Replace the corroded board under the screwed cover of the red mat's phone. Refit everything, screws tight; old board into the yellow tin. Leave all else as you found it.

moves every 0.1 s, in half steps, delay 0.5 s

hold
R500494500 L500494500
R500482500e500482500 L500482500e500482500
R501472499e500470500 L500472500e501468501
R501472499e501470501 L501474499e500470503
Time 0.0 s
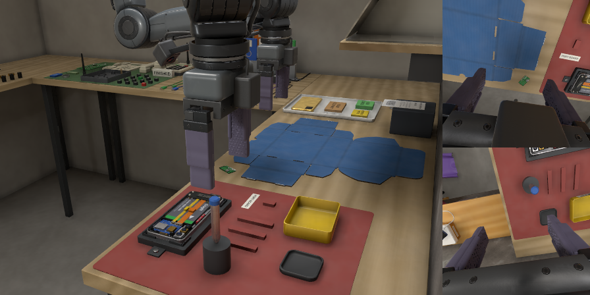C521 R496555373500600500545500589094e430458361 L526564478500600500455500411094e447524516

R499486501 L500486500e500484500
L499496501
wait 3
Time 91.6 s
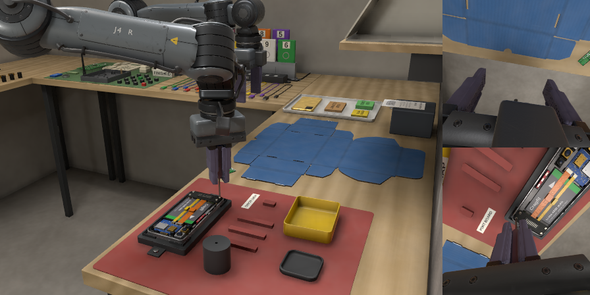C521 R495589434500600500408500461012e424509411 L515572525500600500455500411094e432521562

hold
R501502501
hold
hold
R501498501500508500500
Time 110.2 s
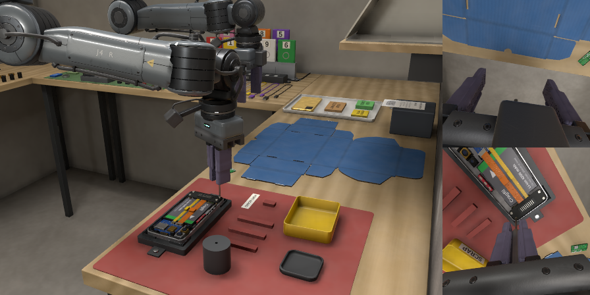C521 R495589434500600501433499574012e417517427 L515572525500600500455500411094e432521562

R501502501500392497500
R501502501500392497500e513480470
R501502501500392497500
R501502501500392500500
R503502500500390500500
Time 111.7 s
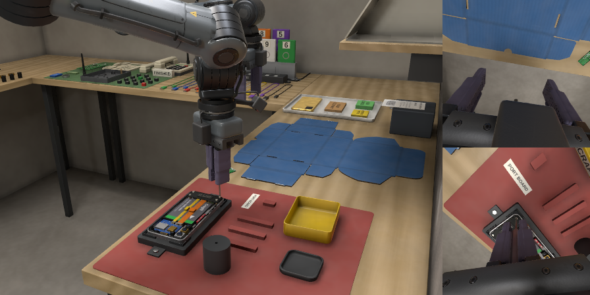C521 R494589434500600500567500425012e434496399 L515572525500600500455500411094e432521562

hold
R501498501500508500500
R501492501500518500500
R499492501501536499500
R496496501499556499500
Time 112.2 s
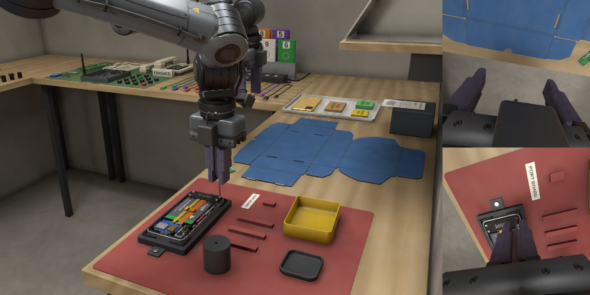C521 R494589434500600500586500450012e436494398 L515572525500600500455500411094e432521562

R494498503500580500500
R494500506500598500500
R493500504500606500500
R492500506500608500500e473530521
R493502504500606500500e473530524
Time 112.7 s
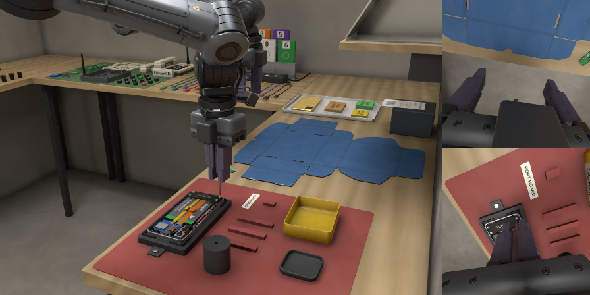C521 R494588434500600500578500438012e435495397 L515572525500600500455500411094e432521562

R493502504499606501500e476528524
R493500504499608501500
R493500504500608500500
R493500504499608499500
R493500504500608500500
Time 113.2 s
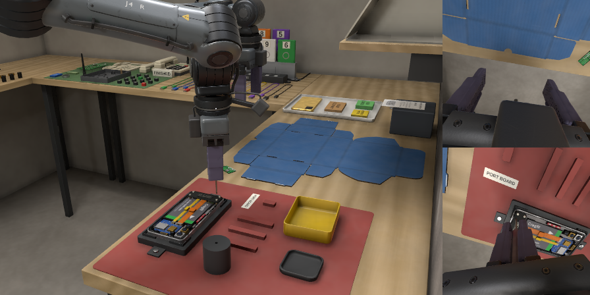C521 R493588435500600500509500400012e429501401 L515572525500600500455500411094e432521562

R496500504500608500500e477526537
R494500503500608500500
R493502504500608500500
R494502503499606501500
R496500504500606500500e470528567
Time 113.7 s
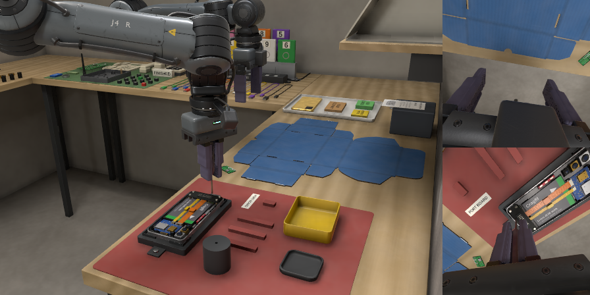C521 R490588436500600500413500451012e422508408 L515572525500600500455500411094e432521562

R496500504499608499500e452534591
R489502503499608501500
R490500501499608501500
R494498500499606499500
R493500501499606499500
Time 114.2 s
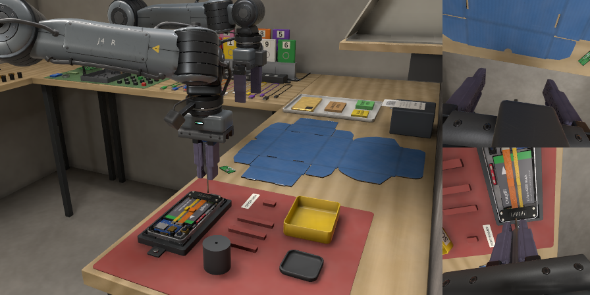C521 R489588437500600500413500550012e416515419 L515572525500600500455500411094e432521562

R492500503499606499500
R494500503499606499500
R492500503500606500500
R492500503500606500500
R493500504499606499500
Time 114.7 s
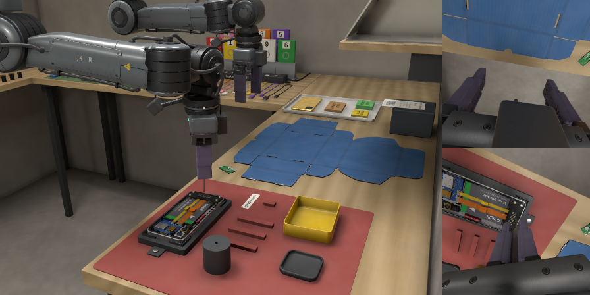C521 R487588438499600500489500599012e405521437 L515572525500600500455500411094e432521562

R492500503499608499500
R492500503499608499500
R492500503500606500500
R494500503500606500500
R493500504499606499500
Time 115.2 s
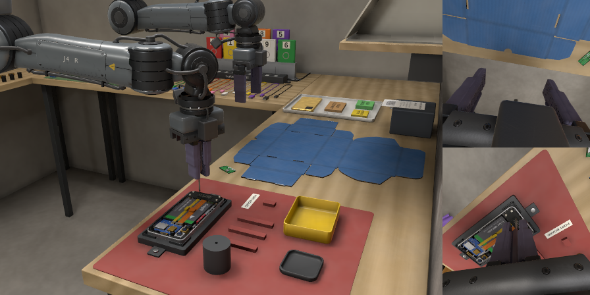C521 R485588439499600500586500552012e397522443 L515572525500600500455500411094e432521562

R490500504499606499500
R492500503500604500500
R496500504500586500500
R497500503499564501500
R497500500499534501500
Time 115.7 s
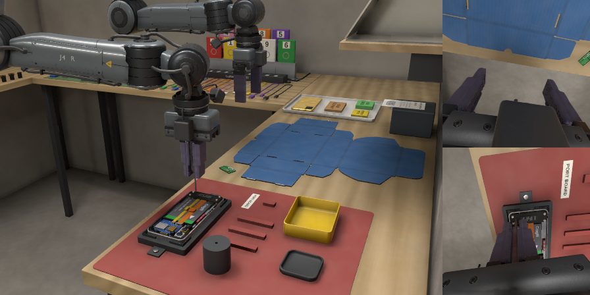C521 R482588440500600501588500452012e393522445 L515572525500600500455500411094e432521562

R499500499500510500500
hold
hold
hold
hold
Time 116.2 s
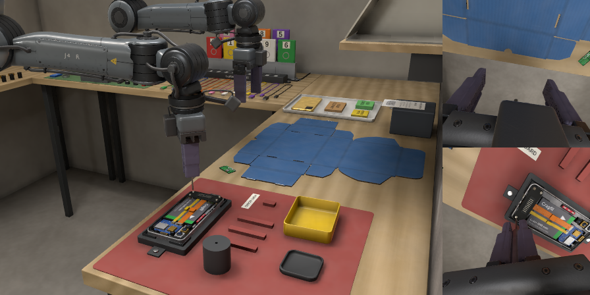C521 R481588441500600500520500402012e393522446 L515572525500600500455500411094e432521562

hold
R501502501
R504506501
R504506501e500500500
R503506500e496500499
hold
R500502500
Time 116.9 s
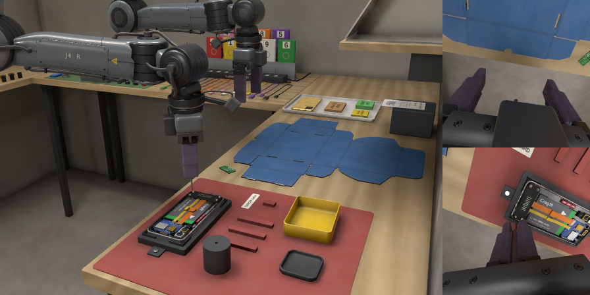C521 R480588441500600500516500401012e393522446 L515572525500600500455500411094e432521562

hold
hold
R500502500500476500500
R500504500500446500500
R500504500500420500500
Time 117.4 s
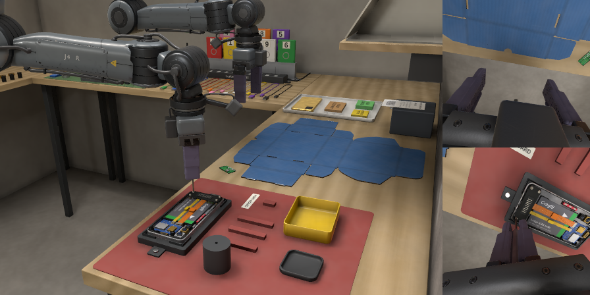C521 R481589441500600500516500401012e393522446 L515572525500600500455500411094e432521562

R501504499500400500500
R501504499500392500500
R501504499500392500500
R501504499500390500500
R500504500500390500500
R500504500501390499500
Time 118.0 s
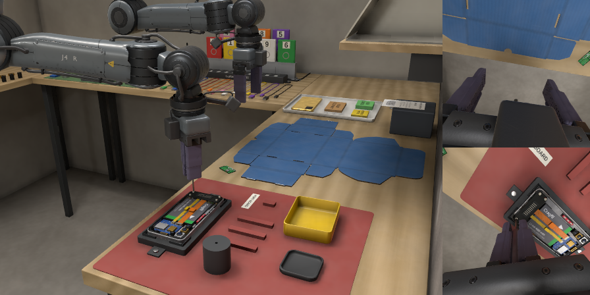C521 R481589441500600500542500409012e392522446 L515572525500600500455500411094e432521562

R500504500501390499500
R501504501500390500500
R501504501500390500500e523500477
R501504501500390500500
R501504501500390500500
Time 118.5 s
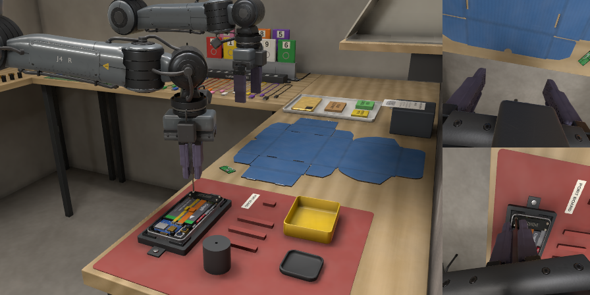C521 R481589441499600500599501489012e392522444 L515572525500600500455500411094e432521562

R501504501500390500500
R501504501500390497500
R501504501500390497500
R500504500500390500500
R500504500500390500500e515496476
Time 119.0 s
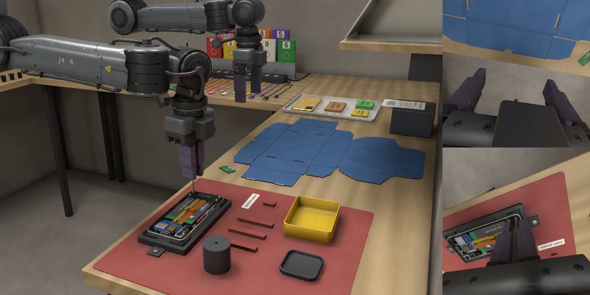C521 R482589441500600500551500586012e397522441 L515572525500600500455500411094e432521562

R499504501500390500500e500498489
R499504501499392499500e496498490
R499504501500390500500e497498492
R500504500500390500500e497500494
R499504499501390499500e496500493
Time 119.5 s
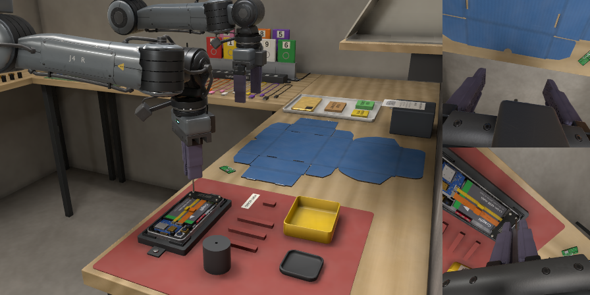C521 R482589441500600500451500587012e404521433 L515572525500600500455500411094e432521562

R499504499501390499500e496500493
R500504500500390500500e497498492
R500504500500390500500e497498492
R499504499500394500500e496500490
R499504499501412499500e494502492
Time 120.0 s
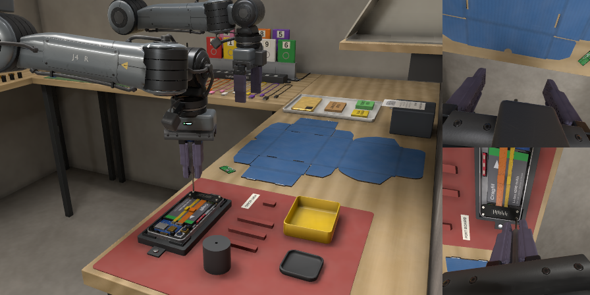C521 R481589441500600500400500502012e404521432 L515572525500600500455500411094e432521562

R500504500501434499500e493502496
R500504500499462499500
hold
hold
R500500500500506500500e494502511
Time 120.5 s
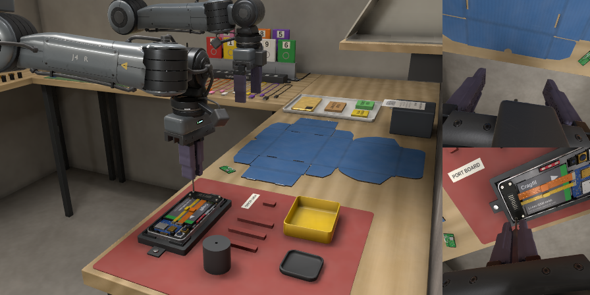C521 R481589441499600500447500415012e404521432 L515572525500600500455500411094e432520562

R500496500500516500500e489504523
R500494500500534500500
R500496500500554500500
R501498501500580500500
R501498501499598499500
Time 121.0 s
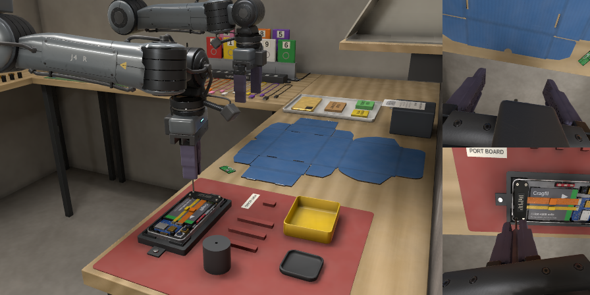C521 R481589441500600500476500403012e404521432 L515572525500600500455500411094e432521562

R501500501499606499500
R500500500500606500500
R500500500500606500500
R500500500499608499500
R501500499499608499500
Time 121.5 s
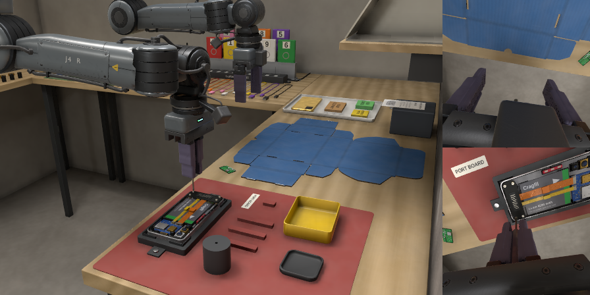C521 R481588441500600500437500422012e400522439 L515572525500600500455500411094e432521562

R501500499500606500500
R501500499500606500500
R500500500500606500500
R499500499500608500500
R500500500500608500500
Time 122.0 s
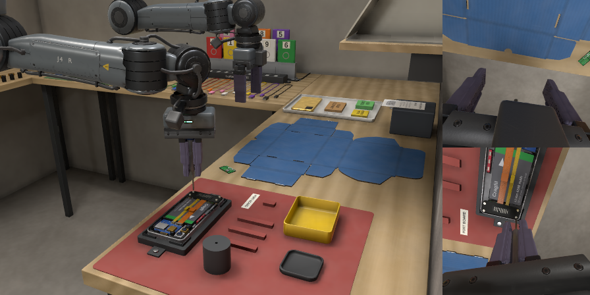C521 R481588441500600500401500514012e394522443 L515572525500600500455500411094e432521562

R501500499499606501500
R500500497499606501500
R500500497499608499500
R500500500499606499500
R499500501500606500500
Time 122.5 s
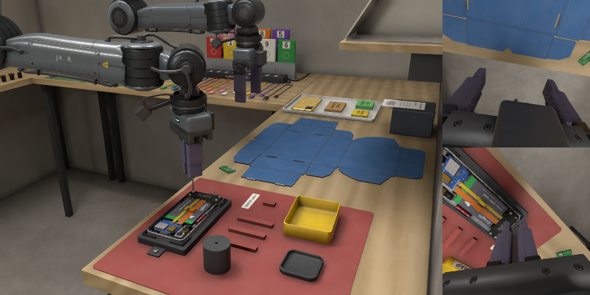C521 R481588441500600501462500592012e391522445 L515572525500600500455500411094e432521562

R499500499500608500500
R499500499500608500500
R499500499500606500500
R500500500500606500500
R499500501500608500500
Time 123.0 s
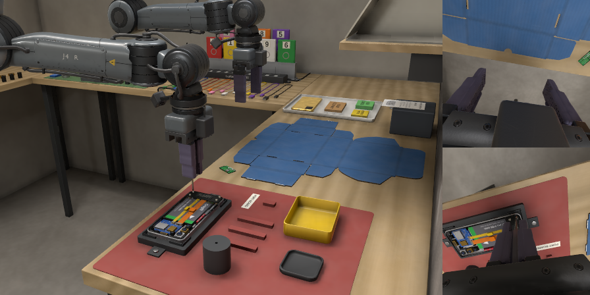C521 R481589441500600500560500580012e393522446 L515572525500600500455500411094e432521562

R499500501499608501500
R499500501499606501500
R500500500500606500500e516498510
R499500501500606500500e500500500
R497500500500606500500e497500497
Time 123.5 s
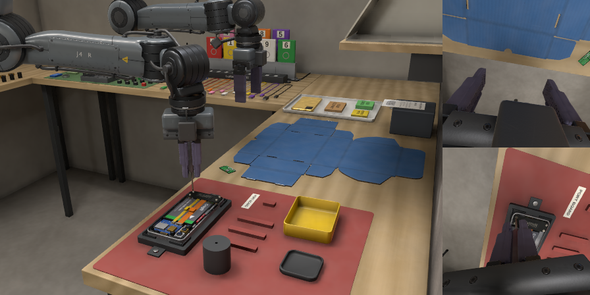C521 R481589440500600500599500489012e397522449 L515572525500600500455500411094e432521562

R500500500500604500500e499500499
R500500500500588500500e501500501
R500500500500566500500e501500501
R501500501500536500500
R500500500
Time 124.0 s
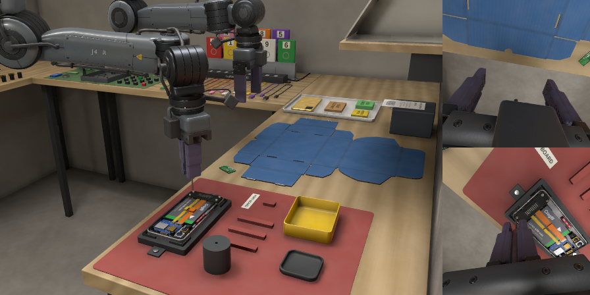C521 R481589441500600500541500409012e402522453 L515572525500600500455500411094e432521562

hold
hold
hold
hold
hold
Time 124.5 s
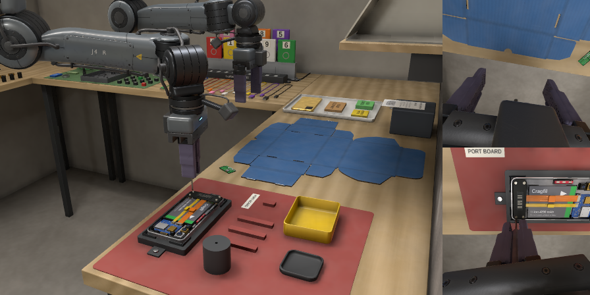C521 R481589441500600500472500404012e402522453 L515572525500600500455500411094e432521562

R501500501
R503502500
R503504500
R500506500
R500504500
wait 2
R500502500500474500500
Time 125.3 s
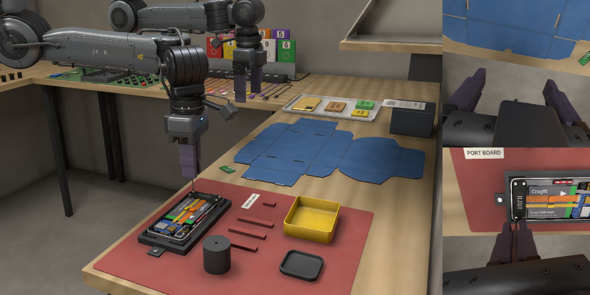C521 R481589441500600500472500404012e403522453 L515572525500600500455500411094e432521562

R500504500500446500500
R500504500500420500500
R500504500499400499500
R500504500500392500500
R501504499500390500500
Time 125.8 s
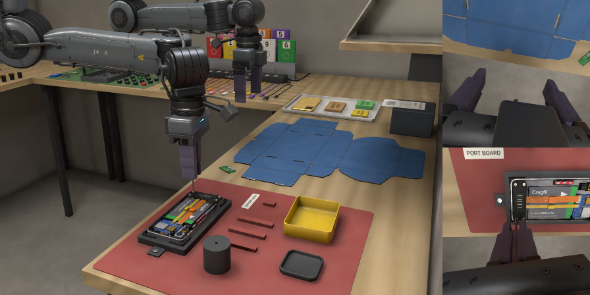C521 R481589441500600500474500403012e403521454 L515572525500600500455500411094e432521562

R501504499500390500500
R501504499500388500500
R501504499500390500500
R500504500499390499500
R500504500500388497500
